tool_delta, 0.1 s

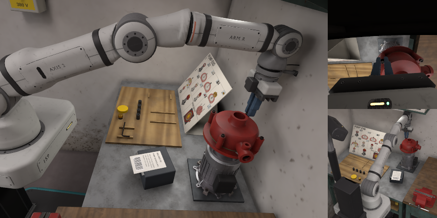R 318 346 517, 0 100 0, 7 0 -100, 9. Base. Camera 637, 6 58 81, 99 -11 0

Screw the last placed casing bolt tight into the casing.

R500500500500500501513
